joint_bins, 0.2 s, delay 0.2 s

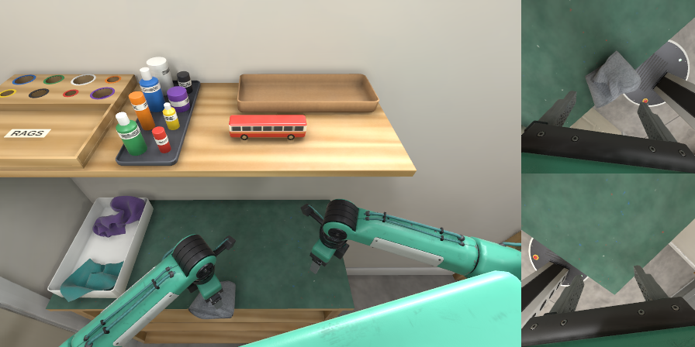R joints 16 53 -49 123 45 -88 19, 378 -267 988, 0 1 -100, 59 -81 -1, 80. L joints 19 22 -58 112 28 -103 -6, 383 64 962, 1 1 -100, -93 -37 -1, 98. Torso joints 901. Base. Camera 130 -21 1690, 64 -16 -75, -24 -97 0

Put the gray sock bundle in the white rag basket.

128 128 128 128 128 128 128 184 138 131 115 128 135 133 91 249 128 128 128 128
